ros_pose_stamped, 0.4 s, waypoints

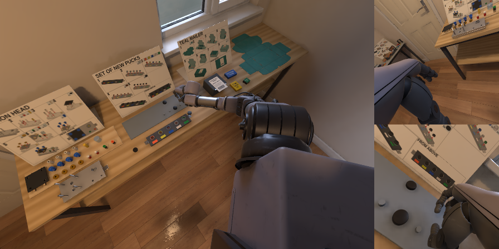R 374 -638 32, 0 1 -100, 80 -60 0, 11, tips 15 28 108, 22 65 109, 5 43 74, -11 40 66, -27 38 59. L 320 310 187, 0 0 -100, -100 0 0, 96, tips 15 12 123, 26 -105 124, 5 -106 125, -16 -106 122, -40 -102 103. Base. Camera 176 -61 865, 11 -43 -89, -97 -25 0
right_pose: {position: {x: 0.3738, y: -0.6380, z: 0.0320}, orientation: {x: -0.896, y: -0.445, z: -0.001, w: 0.003}}
right_gripper: {position: 0.0109}
right_thumb: {thumb_x: 0.0155, thumb_y: 0.0280, thumb_z: 0.1083}
right_index: {index_x: 0.0225, index_y: 0.0646, index_z: 0.1094}
right_middle: {middle_x: 0.0050, middle_y: 0.0433, middle_z: 0.0738}
right_ring: {ring_x: -0.0113, ring_y: 0.0397, ring_z: 0.0655}
right_little: {little_x: -0.0271, little_y: 0.0376, little_z: 0.0592}
left_pose: {position: {x: 0.3202, y: 0.3096, z: 0.1869}, orientation: {x: 0.707, y: -0.707, z: 0.000, w: 0.000}}
left_gripper: {position: 0.0960}
left_thumb: {thumb_x: 0.0150, thumb_y: 0.0120, thumb_z: 0.1231}
left_index: {index_x: 0.0259, index_y: -0.1054, index_z: 0.1244}
left_middle: {middle_x: 0.0050, middle_y: -0.1062, middle_z: 0.1253}
left_ring: {ring_x: -0.0161, ring_y: -0.1064, ring_z: 0.1217}
left_little: {little_x: -0.0397, little_y: -0.1020, little_z: 0.1032}
base: {forward: 0.0000, left: 0.0000, turn_left: 0.000}

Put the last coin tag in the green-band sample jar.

right_pose: {position: {x: 0.3829, y: -0.7028, z: 0.0165}, orientation: {x: -0.906, y: -0.423, z: -0.003, w: 0.002}}
right_gripper: {position: 0.0119}
right_thumb: {thumb_x: 0.0155, thumb_y: 0.0278, thumb_z: 0.1083}
right_index: {index_x: 0.0229, index_y: 0.0649, index_z: 0.1094}
right_middle: {middle_x: 0.0050, middle_y: 0.0433, middle_z: 0.0739}
right_ring: {ring_x: -0.0115, ring_y: 0.0400, ring_z: 0.0649}
right_little: {little_x: -0.0273, little_y: 0.0375, little_z: 0.0588}
left_pose: {position: {x: 0.3203, y: 0.3099, z: 0.1867}, orientation: {x: 0.707, y: -0.707, z: 0.000, w: 0.000}}
left_thumb: {thumb_x: 0.0150, thumb_y: 0.0119, thumb_z: 0.1231}
base: {forward: -0.0002, left: 0.0001, turn_left: 0.000}
